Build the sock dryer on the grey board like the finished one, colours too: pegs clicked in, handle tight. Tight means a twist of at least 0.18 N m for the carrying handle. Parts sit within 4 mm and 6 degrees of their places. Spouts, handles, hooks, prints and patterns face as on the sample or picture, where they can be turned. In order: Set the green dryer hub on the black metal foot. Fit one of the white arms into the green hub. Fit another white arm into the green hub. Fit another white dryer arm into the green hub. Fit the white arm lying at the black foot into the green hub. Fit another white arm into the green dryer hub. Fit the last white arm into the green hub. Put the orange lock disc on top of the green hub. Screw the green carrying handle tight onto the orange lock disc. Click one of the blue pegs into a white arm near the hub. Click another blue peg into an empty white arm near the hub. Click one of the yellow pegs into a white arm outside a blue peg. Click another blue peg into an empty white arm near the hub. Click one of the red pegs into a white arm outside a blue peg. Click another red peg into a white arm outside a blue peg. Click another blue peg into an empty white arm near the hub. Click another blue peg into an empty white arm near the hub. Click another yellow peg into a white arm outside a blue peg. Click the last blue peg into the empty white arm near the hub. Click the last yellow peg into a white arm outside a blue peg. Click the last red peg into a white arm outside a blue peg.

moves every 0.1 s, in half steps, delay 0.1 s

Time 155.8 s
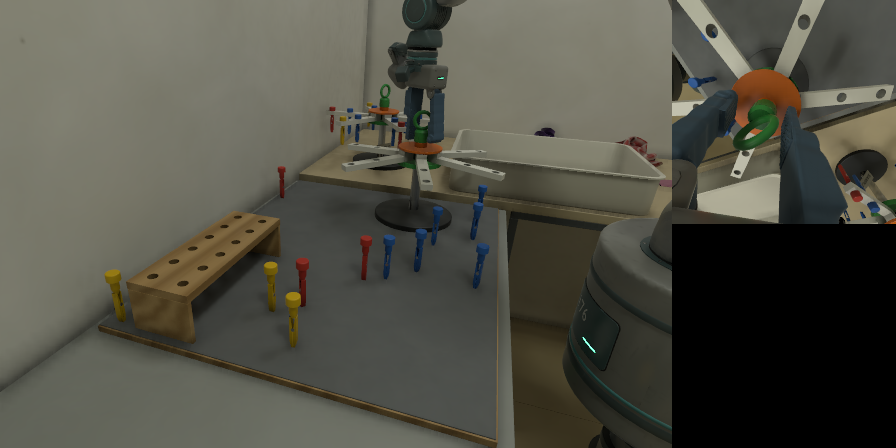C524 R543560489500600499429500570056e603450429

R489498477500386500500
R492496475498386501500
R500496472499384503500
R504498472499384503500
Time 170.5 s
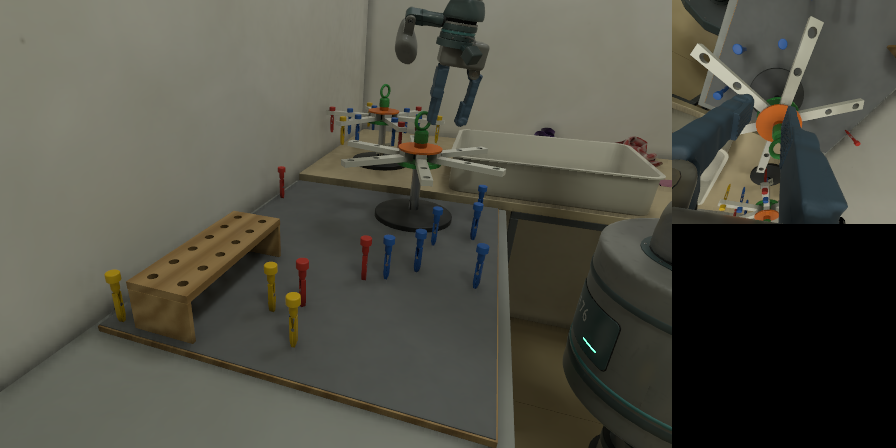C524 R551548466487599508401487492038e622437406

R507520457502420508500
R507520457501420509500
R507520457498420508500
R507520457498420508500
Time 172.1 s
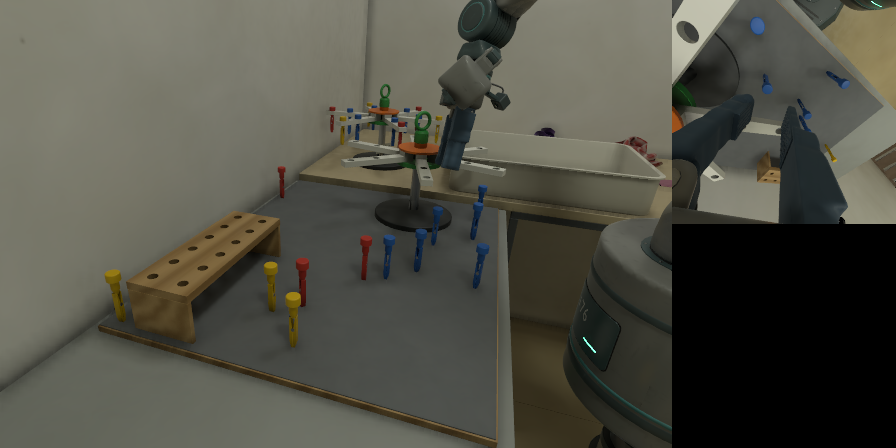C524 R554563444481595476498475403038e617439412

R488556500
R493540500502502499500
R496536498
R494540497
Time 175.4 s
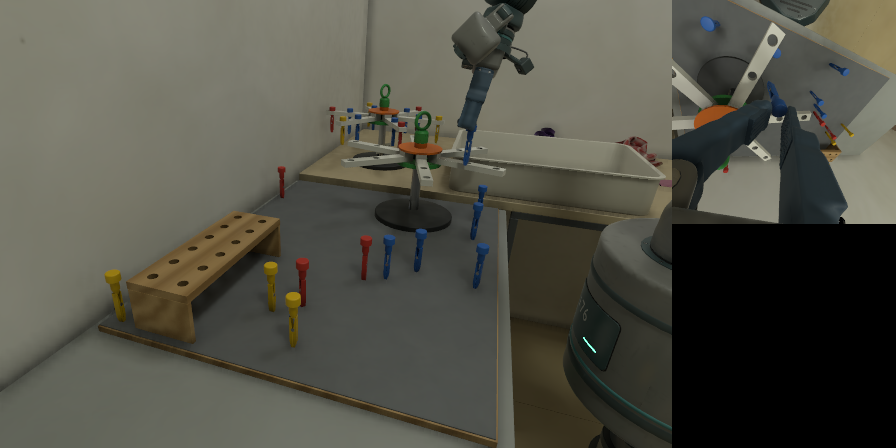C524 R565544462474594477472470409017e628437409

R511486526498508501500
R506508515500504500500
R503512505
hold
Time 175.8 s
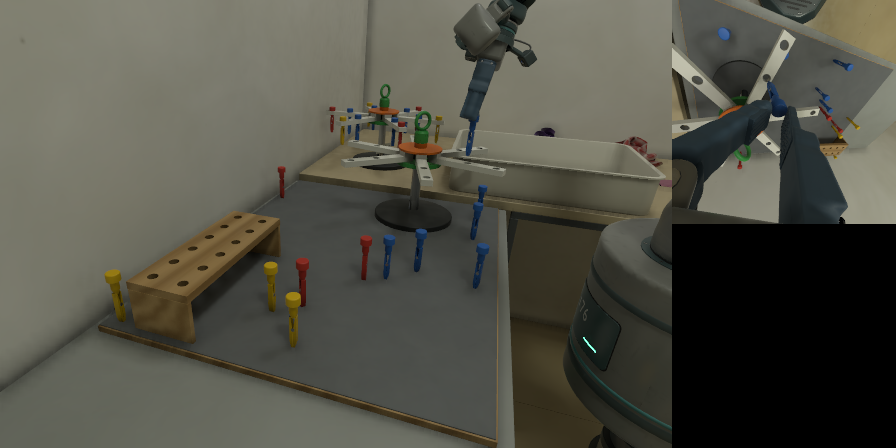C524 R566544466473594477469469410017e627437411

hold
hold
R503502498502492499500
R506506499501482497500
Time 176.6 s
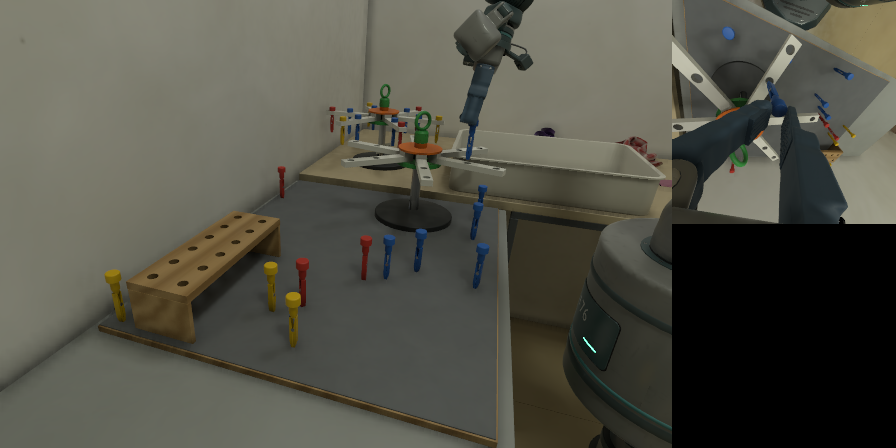C524 R567546466476594476476470408017e626438413

R502522496
R502528499
R502536499
R502542496
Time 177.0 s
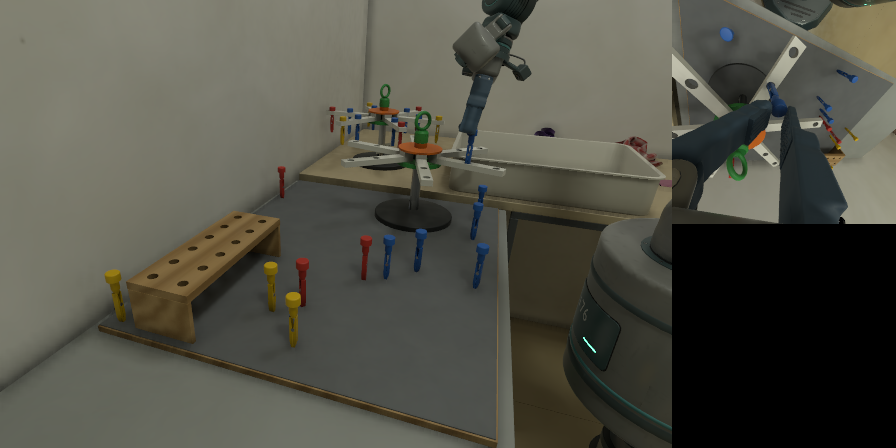C524 R567553467476594476476470408017e624439416

R502540496
R501536497
R502534499
R502532499
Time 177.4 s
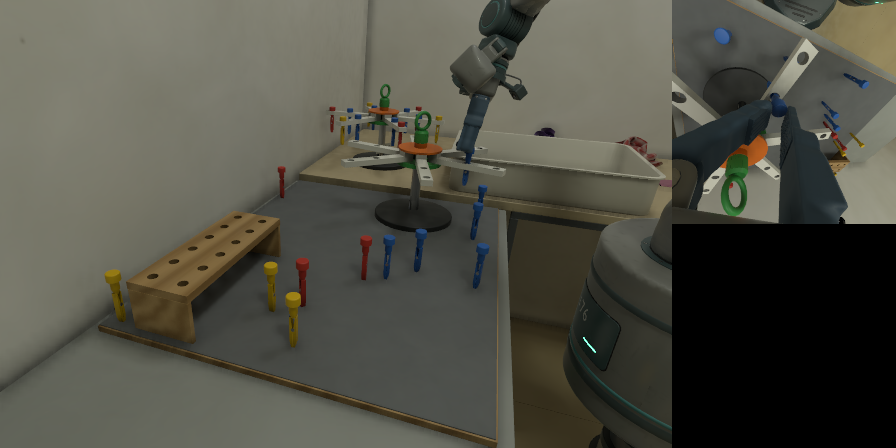C524 R567562466476594476476470408017e621441420

R502526496
R502518496
R502514496
R503518498
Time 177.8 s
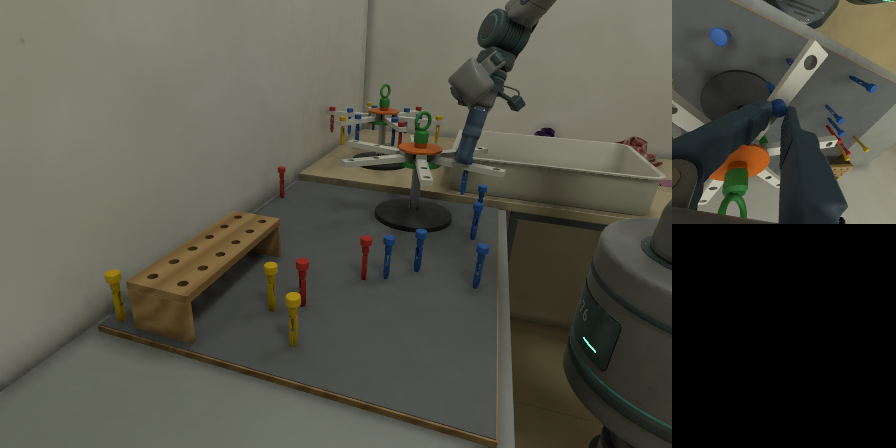C524 R567566466476594476476470408017e620442422

R503520498
R501516497
R501504497
R501492497
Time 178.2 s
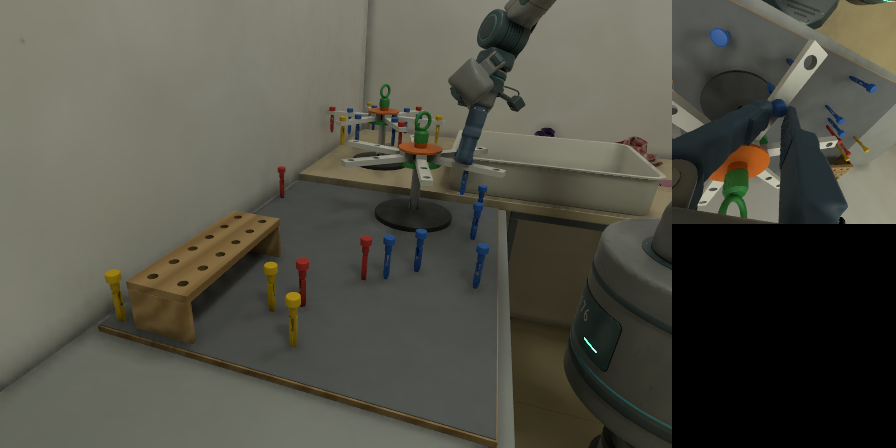C524 R567566466476594476476470408017e620442422

R502490496
hold
hold
R502496496
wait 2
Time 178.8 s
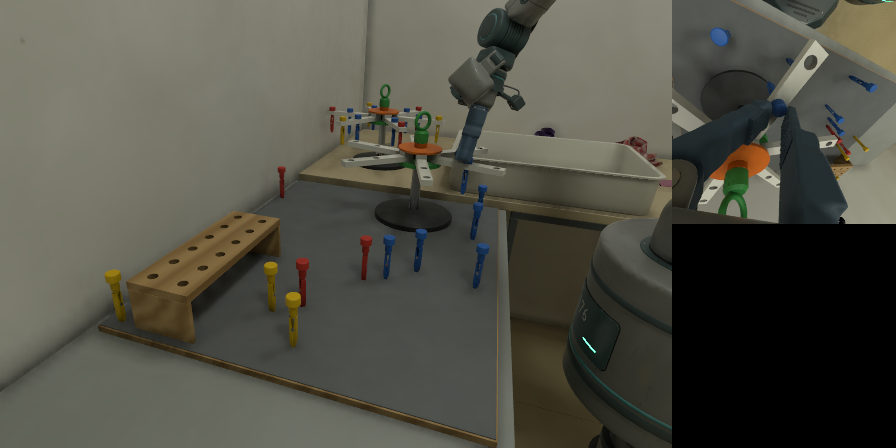C524 R567565466476594476476470408017e620441422

hold
R501498497
hold
hold
hold
R501498497500500500511
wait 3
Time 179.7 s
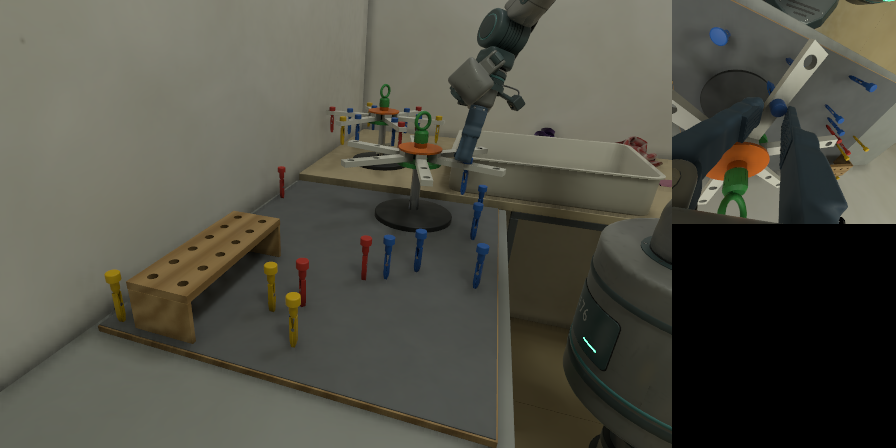C524 R566565466476594476476470408028e620442422

R503492498
R502474496
R501458486
R498466457501500497500
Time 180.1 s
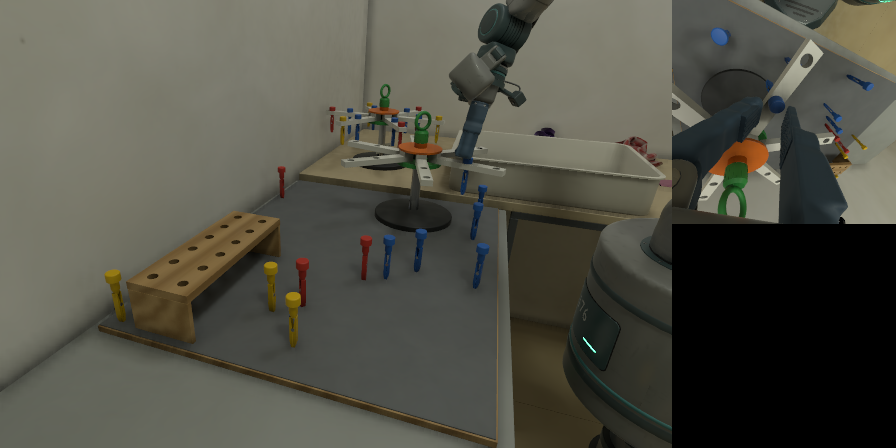C524 R567561465476594476476470408028e622440418

R495486429500500493500
R493506409500500493500
R493518400500500493500
R493524397500502493500
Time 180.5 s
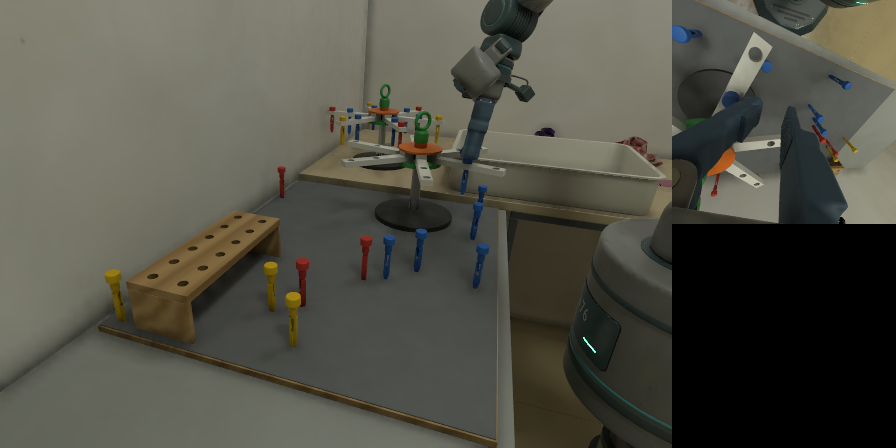C524 R565561447481595477474472407028e624437408

R494524395498502492500
R494524395498502492500
R492526396499502494500
R493526397499500494500
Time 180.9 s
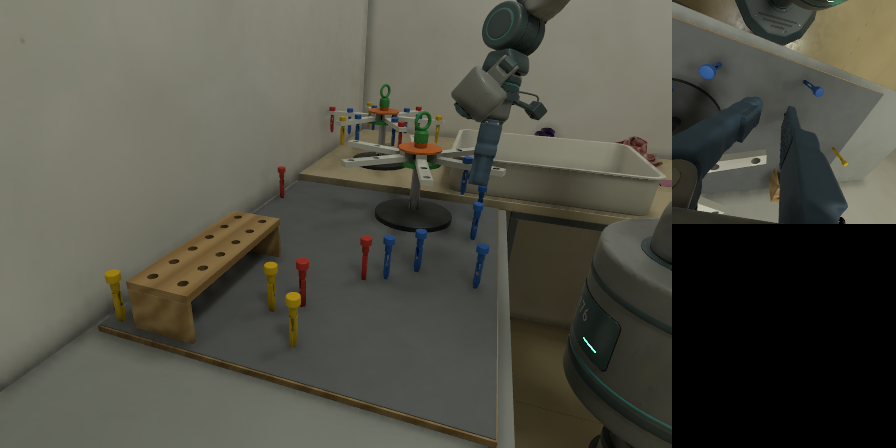C524 R563567425487596477471474408028e624436401

R494526402499500494500
R493524416499502494500
R497524435
R499524459496500498500
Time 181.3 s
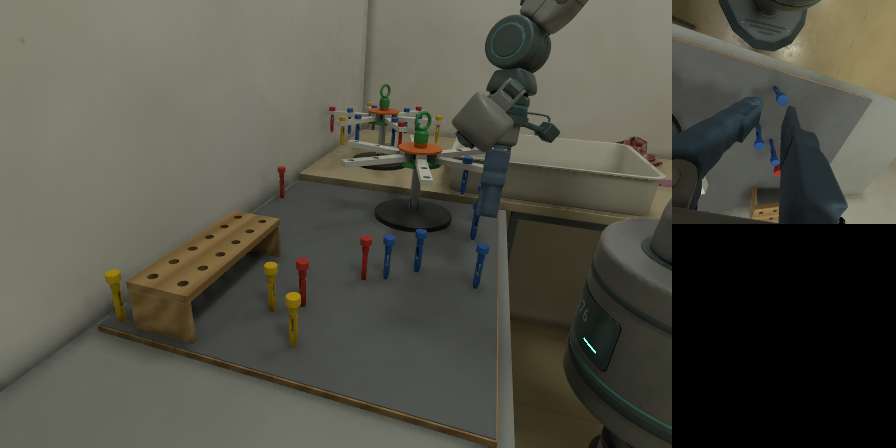C524 R562573407491597477469476408028e621436398

R500522479497500499500
R498514492
hold
hold
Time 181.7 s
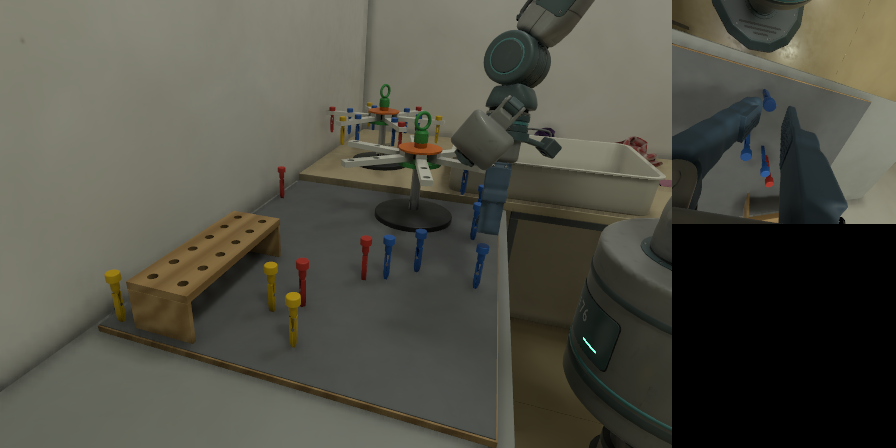C524 R561577404492597476469475408028e618437398

R502496499500500500500
hold
R502500499
R501508502
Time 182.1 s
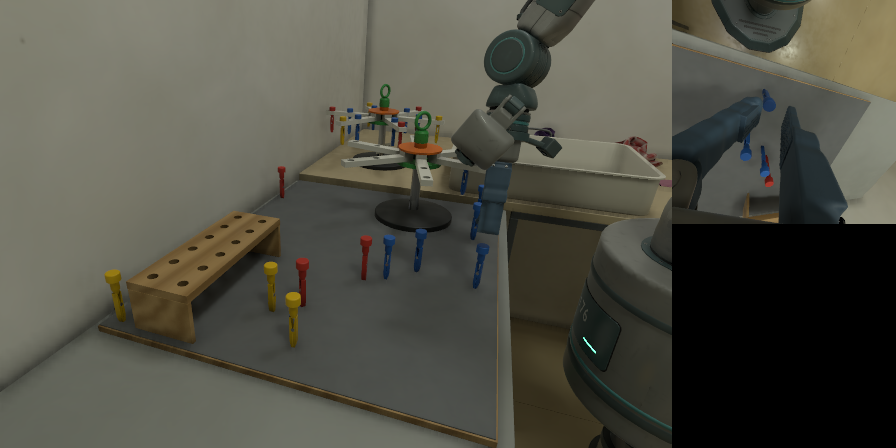C524 R561577404492597476469475408028e618437398

R499520503
R500532500
R502538499
R503530501
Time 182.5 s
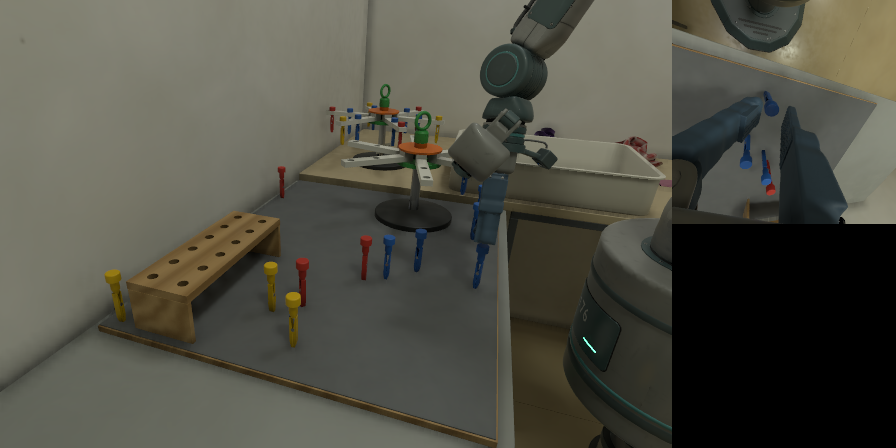C524 R561584404492597476469475408028e611439401

R502518503
R503506501
R502500499
hold
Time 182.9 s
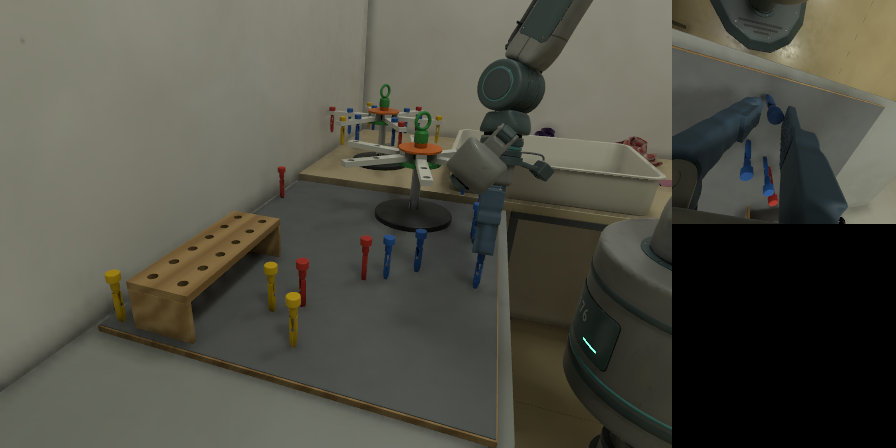C524 R561586404492597476469475408028e608440403

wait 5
R501498502500500500480
hold
R502498499
hold
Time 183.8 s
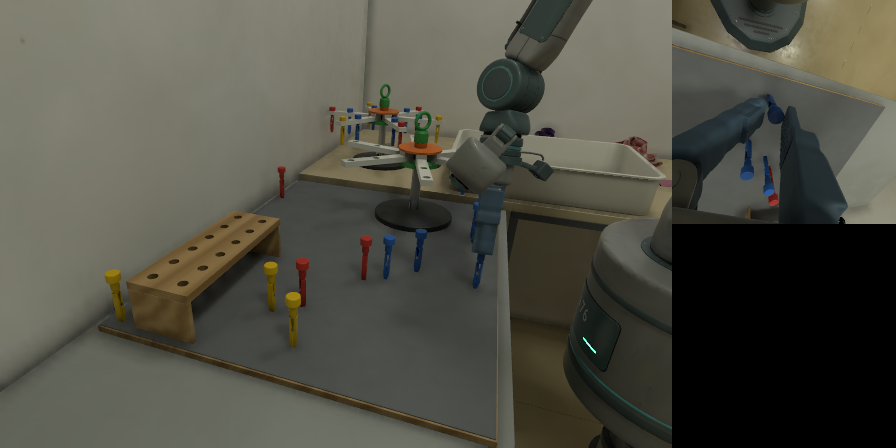C524 R561586405492597476469475408017e608440403

hold
hold
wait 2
R500480504500502500500
R497458511500508500500
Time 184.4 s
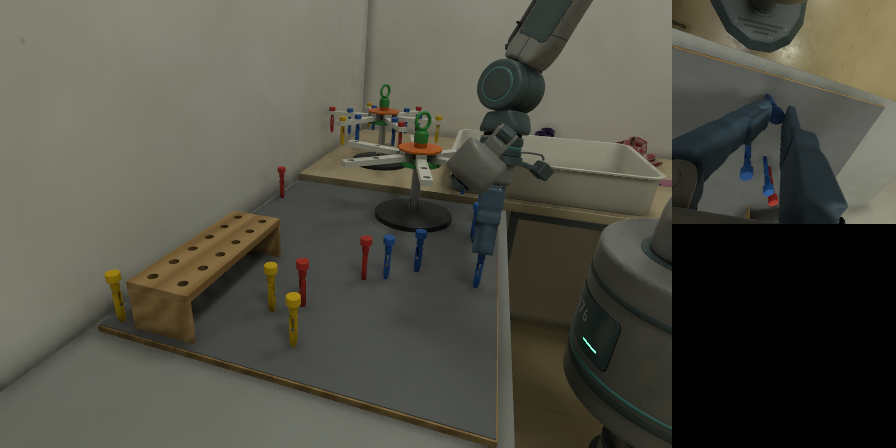C524 R561585405492597476468475409017e610440402

R490444527500518500500
R484438544498526501500
R475430561498536501500
R472424572498544501500
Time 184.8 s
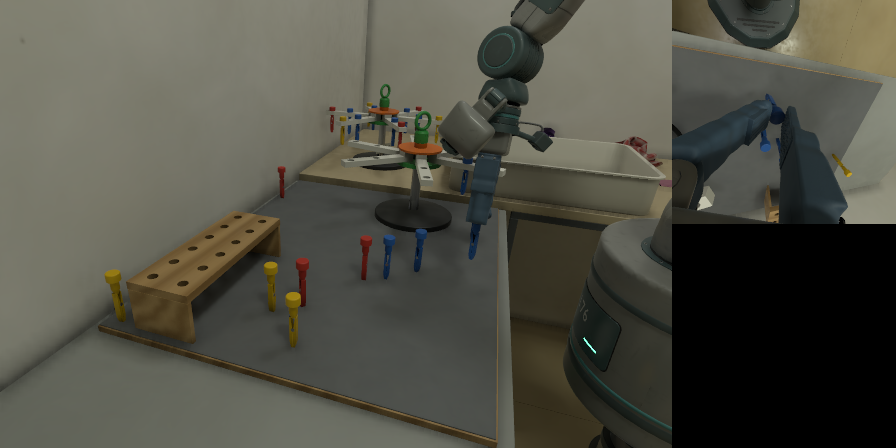C524 R557572414487596477451474417017e620437400

R473422576498546501500
R471424577498546501500
R469426578499548503500
R470428580499548503500
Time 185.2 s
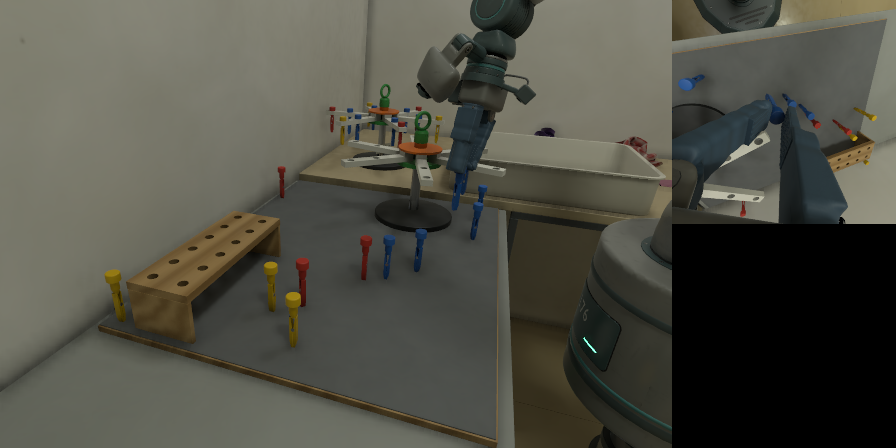C524 R551555431478596482425472440017e626435399

R469434583501550502500
R469444585501552502500
R471462577500548504500
R477480567500540504500
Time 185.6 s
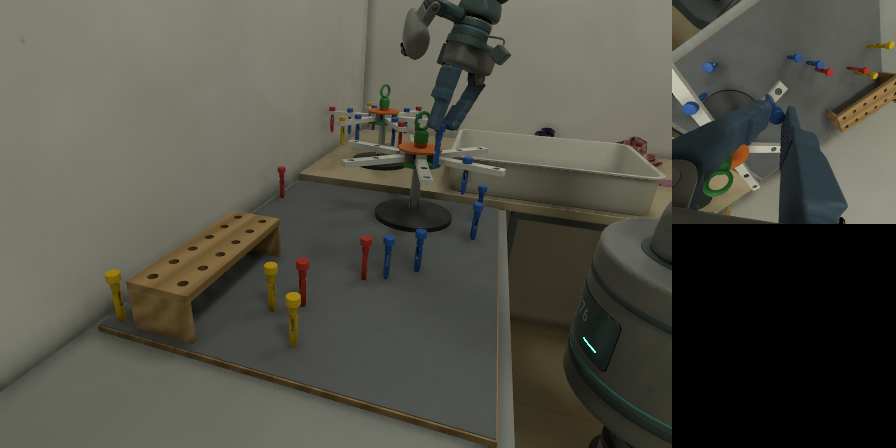C524 R544543449472595490409470471017e626436402

R483500547501528502500
R491514524503516501500
R498512508
hold
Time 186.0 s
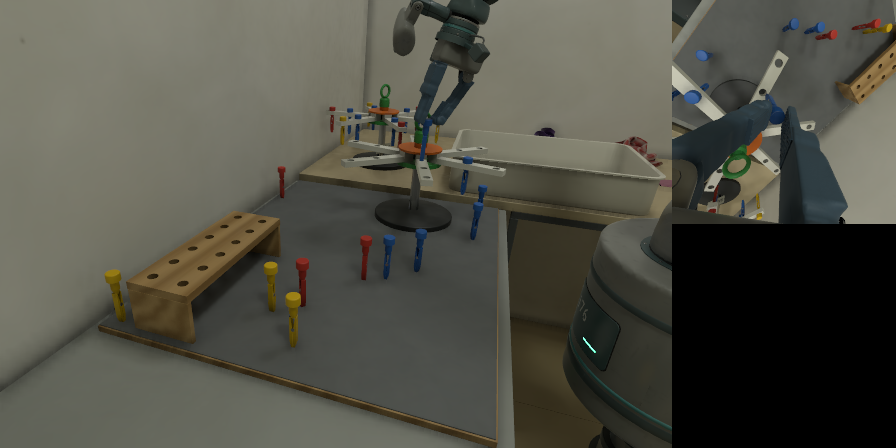C524 R541545457470595495406469484017e623437405

R502498496500500500500
hold
hold
R506500499500494496500
R509504499500490493500
